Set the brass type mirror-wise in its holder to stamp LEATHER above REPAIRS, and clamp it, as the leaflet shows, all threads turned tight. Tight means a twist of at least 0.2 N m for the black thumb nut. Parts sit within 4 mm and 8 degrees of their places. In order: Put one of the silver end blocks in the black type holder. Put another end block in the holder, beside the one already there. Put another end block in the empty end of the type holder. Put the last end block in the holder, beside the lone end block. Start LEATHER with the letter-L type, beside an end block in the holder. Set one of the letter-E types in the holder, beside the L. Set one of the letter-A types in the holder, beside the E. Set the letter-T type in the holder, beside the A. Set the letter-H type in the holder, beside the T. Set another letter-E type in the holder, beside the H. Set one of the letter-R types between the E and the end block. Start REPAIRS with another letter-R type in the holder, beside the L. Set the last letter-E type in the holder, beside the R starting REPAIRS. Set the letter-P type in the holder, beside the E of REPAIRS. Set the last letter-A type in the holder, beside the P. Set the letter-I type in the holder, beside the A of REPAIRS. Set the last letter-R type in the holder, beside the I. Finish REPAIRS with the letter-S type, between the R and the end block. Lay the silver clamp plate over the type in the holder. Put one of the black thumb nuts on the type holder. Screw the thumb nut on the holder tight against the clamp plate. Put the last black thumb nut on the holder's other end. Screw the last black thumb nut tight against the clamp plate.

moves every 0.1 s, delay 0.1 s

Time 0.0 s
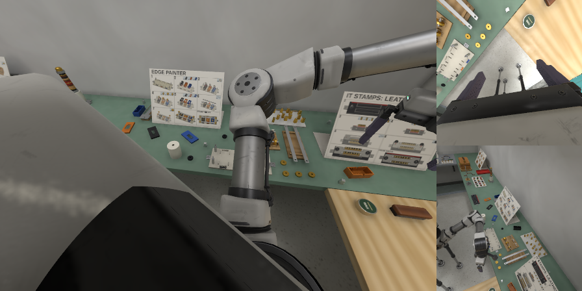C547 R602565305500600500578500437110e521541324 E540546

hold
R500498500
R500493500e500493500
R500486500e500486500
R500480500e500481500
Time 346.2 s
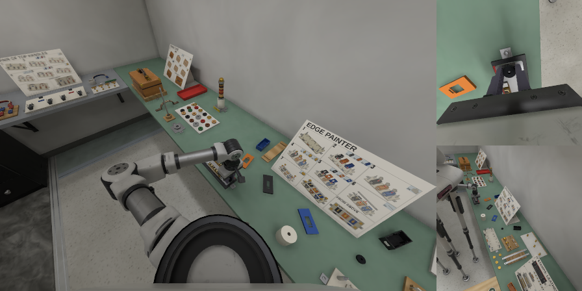C550 R515666336500600500416500446026e433599300 E500549

R501500500500559500500
R501500500500559501500
R501500500501559500500
R501500500501559500500e501484504
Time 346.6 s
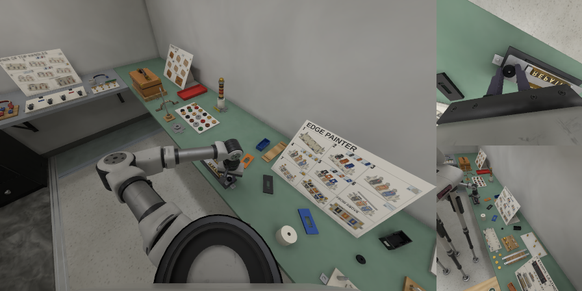C550 R515666336500600500405500531026e433590303 E500549

R501500500500560500500
R501500499500560500500
R501500499500559500500
R501500499501559500500e504488504
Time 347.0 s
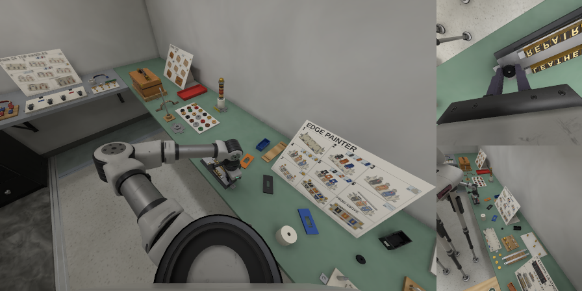C550 R515666336500600500465500594026e434583305 E500549

R501500499501559500500
R501500499500559500500
R501500499500559500500
R501500499500559500500e503489503
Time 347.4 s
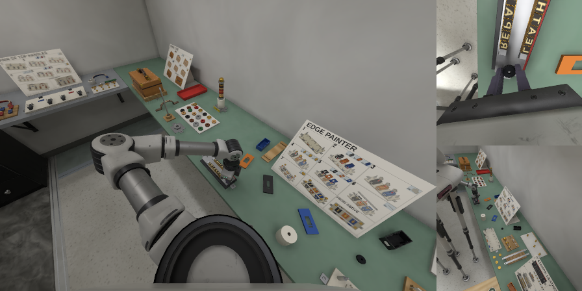C550 R515666336500600500551500586026e436576307 E500549

R501500499500559500500
R501500499500559500500
R501500499500559500500
R501500499500560500500e504491503
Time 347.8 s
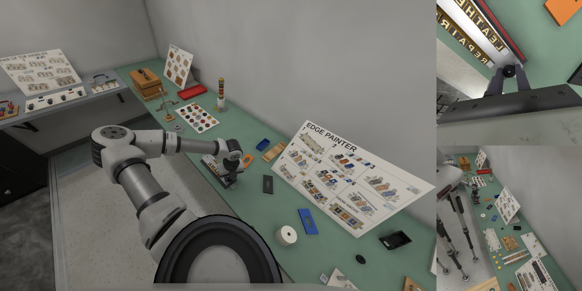C550 R515666336500600500599500514025e437571308 E500549

R501500499501560500500
R501500499501559500500
R501500499500555501500
R501500499500534501500
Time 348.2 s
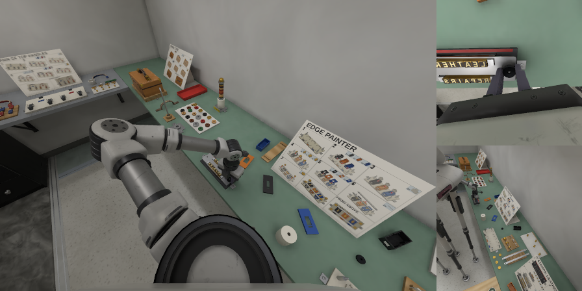C550 R515666336500600500572500431025e439567310 E500549

R501500499500512500500
hold
hold
R501500499500500500510
